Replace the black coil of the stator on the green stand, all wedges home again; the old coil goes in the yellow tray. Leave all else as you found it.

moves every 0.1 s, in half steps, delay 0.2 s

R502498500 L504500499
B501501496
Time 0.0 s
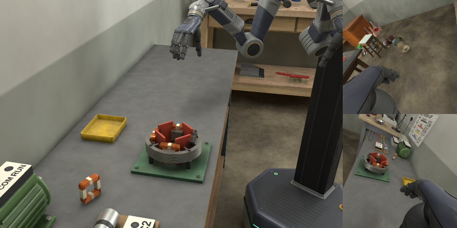C527 R522594558504597477440484421096t515488623i521606624m504606625r487607622l472604602e586601612 L615576470487599498455496589096t515512623i521394624m504394625r487393622l472396602e629577549

B505505485
B511510470
L502500498 B516515456
B521519445
B524521436
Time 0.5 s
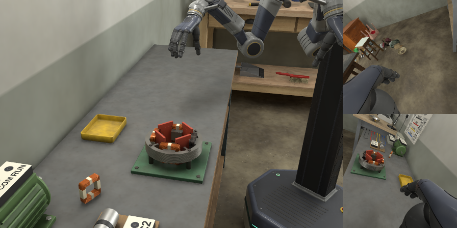C527 R520594562503597476437483424096t515488623i521606624m504606625r487607622l472604602e587600612 L610576470487599498459497591096t515512623i521394624m504394625r487393622l472396602e627577547

B526522430
B526523428
B526523429
B524521434
R504498499 B521519442
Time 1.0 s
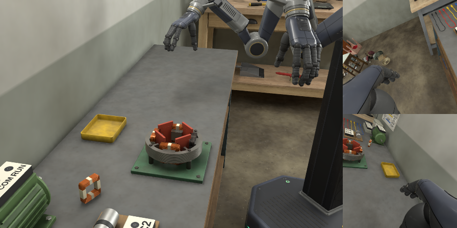C527 R515594582496597477419484444096t515488623i521606624m504606625r487607622l472604602e593600613 L577576469487599502485496599096t515512623i521394624m504394625r487393622l472396602e616577540

B517516453
B513512465
B508506479
B503503491
B501505489
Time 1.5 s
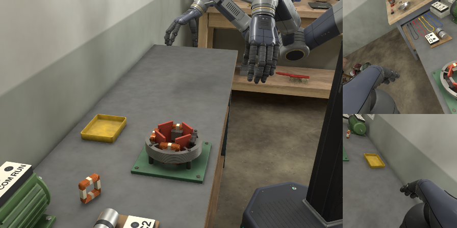C527 R516594595492597478410484459096t515488623i521606624m504606625r487607622l472604602e598601612 L556576473488599504503496600096t515512623i521394624m504394625r487393622l472396602e606577536

B503512476
B506519460
B509525448
B511530439
B512533432
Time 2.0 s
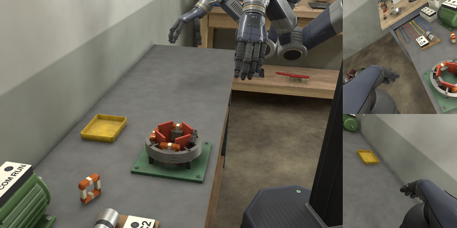C527 R520594603490597478406484469096t515488623i521606624m504606625r487607622l472604602e602601611 L548576478488599505513497599096t515512623i521394624m504394625r487393622l472396602e604577535

B512534428
B512533429
B511531433
B510528440
B509524450
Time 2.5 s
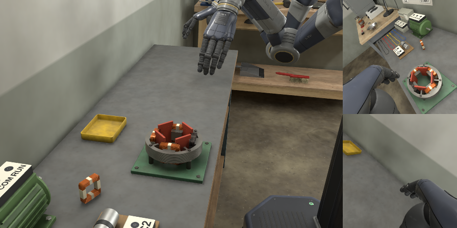C527 R535594617485597482402484494096t515488623i521606624m504606625r487607622l472604602e616601604 L529576488490599508538496592096t515512623i521394624m504394625r487393622l472396602e598577530

B506518463
B503511477
B501504491
hold
hold
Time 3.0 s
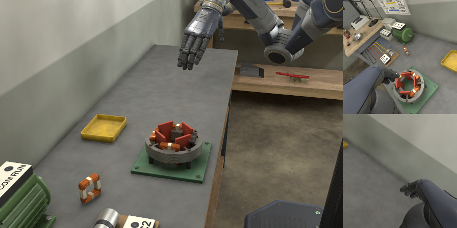C527 R543594623483597484402484508096t515488623i521606624m504606625r487607622l472604602e624601598 L519576496492599510551496586096t515512623i521394624m504394625r487393622l472396602e594577527

hold
hold
hold
hold
hold
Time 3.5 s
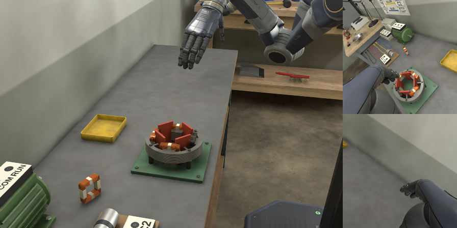C527 R544594623482597484402484508096t515488623i521606624m504606625r487607622l472604602e624601598 L520576497491599509551496586096t515512623i521394624m504394625r487393622l472396602e594577528

hold
Lm500502500
Li498500500m500519499r500511501l500502501
Li496500500m500544485r500542494l502524507
Li495500500m502555462r502563467l506554496
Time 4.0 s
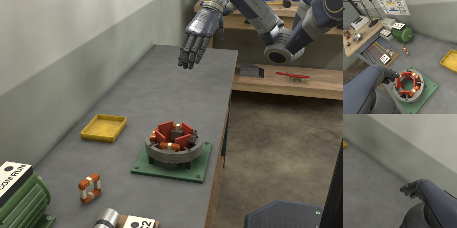C527 R544594623482597484402484508096t515488623i521606624m504606625r487607622l472604602e624601598 L520576497491599509551496586096t515512623i521394624m504395625r487393622l472396602e594577527

Lm502541456r503550448l507561468
Li498500500m502517469r502523457l505538455
Ll501511465
Lm500501494l500500486
Lt500499500i500501500m500500496r500499495l500499494
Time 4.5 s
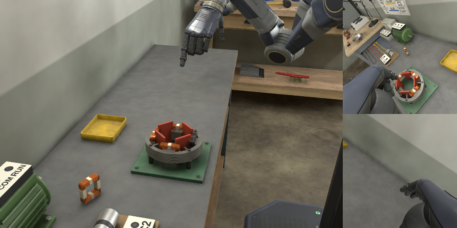C527 R544594623482597484402484508096t515488623i521606624m504606625r487607622l472604602e624601598 L520576497491599509551496586071t515512623i516395624m506456579r490460572l479463570e594577527

L501506492498502498500t500491501i500509501e503498504
L498516486493506493500t500487501i500511501e507494507
L497528480486510488500t500485501i500515501e506502501
L496540472481514485500t500487500i500514500e502518486
L492546465479514483500t500487500i500513500e500526478
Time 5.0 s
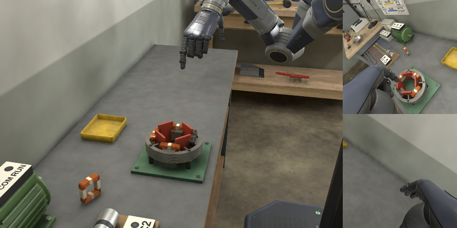C527 R544594623482597484402484508096t515488623i521606624m504606625r487607622l472604602e624600598 L519579495495600506554498584056t515502624i516405625m506456575r490460566l478461560e594577528

L492548463477516483500t500486500i500512500
L492550465477516481500t500487500i500512500
L495550466477516481500t500490500i500510500
L495548468477516483500t500493500i500505500
L493548469477516483500t500498500i500503500
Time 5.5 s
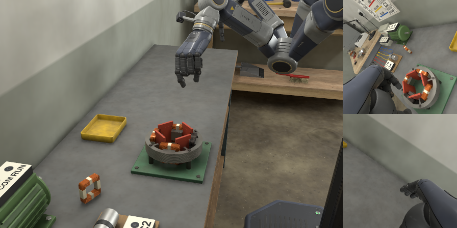C527 R544594623482597484402484508096t515488623i521606624m504606625r487607622l472604602e624600598 L517590487510599486565504576028t515483624i516424625m506456575r490460566l478461560e595583522

L493548471477516481500t500502500i499500500
L496548474477516481500t500497499i500506499m500500499r500500499l501500499
L496546478477518483500t499500500i499500500m501500500r501500500l501500500
L497544482479516483500t500495499i500504499m500500499r500500499l500500499
L497538484481514485500t500501500i500499500m500500501r500500501l500499500
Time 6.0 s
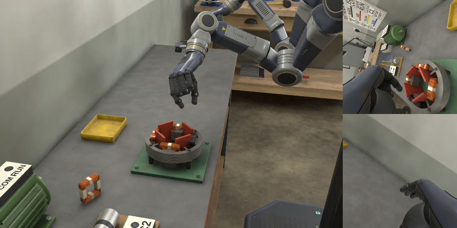C527 R544594623482597484402484508096t515488623i521606624m504606625r487607622l472604602e624600598 L516604478523590462576508564020t515478624i515430625m506456574r490460566l479461560e596590514

L500528488486510488500t501497500i501504500m499500500r499500500
L501516494493506495500t500501501i500498501l500500501
L502504498498502498500
hold
hold
